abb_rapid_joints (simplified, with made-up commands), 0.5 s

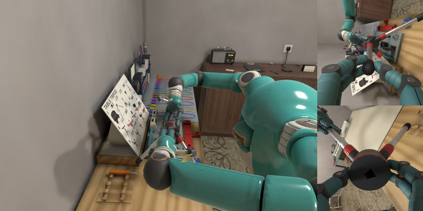R joints 75 63 -42 118 -71 45 -60, 447 8 255, 3 89 -45, 51 -40 -76, 56, tips 0 -39 145, 12 35 146, -12 34 146. L joints 120 97 -103 102 -2 64 90, 458 196 324, -6 -94 -35, -6 35 -93, 9, tips 0 13 145, 12 -12 146, -12 -14 146. Torso joints 415. Base. Camera 453 751 747, 6 -88 -47, -100 -8 1
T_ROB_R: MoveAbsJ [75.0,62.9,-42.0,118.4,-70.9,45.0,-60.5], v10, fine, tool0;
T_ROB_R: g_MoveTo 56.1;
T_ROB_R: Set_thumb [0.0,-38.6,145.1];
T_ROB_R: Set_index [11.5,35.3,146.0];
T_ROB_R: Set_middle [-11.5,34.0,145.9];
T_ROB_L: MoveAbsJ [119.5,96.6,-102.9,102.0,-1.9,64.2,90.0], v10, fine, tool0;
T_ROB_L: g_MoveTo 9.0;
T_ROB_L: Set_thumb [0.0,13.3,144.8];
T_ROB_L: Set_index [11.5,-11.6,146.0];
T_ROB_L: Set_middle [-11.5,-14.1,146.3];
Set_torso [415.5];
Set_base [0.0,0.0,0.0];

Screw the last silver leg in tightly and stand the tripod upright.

T_ROB_R: MoveAbsJ [74.8,62.9,-41.8,118.4,-70.8,44.9,-60.6], v10, fine, tool0;
T_ROB_R: g_MoveTo 41.2;
T_ROB_R: Set_thumb [0.0,-0.2,132.4];
T_ROB_R: Set_index [11.5,4.2,136.4];
T_ROB_R: Set_middle [-11.5,3.2,136.4];
T_ROB_L: MoveAbsJ [112.1,96.8,-93.5,101.9,-4.3,64.1,36.1], v80, fine, tool0;
T_ROB_L: g_MoveTo 0.0;
T_ROB_L: Set_thumb [0.0,-10.9,132.1];
T_ROB_L: Set_index [11.5,5.9,137.6];
T_ROB_L: Set_middle [-11.5,6.2,137.5];
Set_base [0.0,-0.1,0.0];
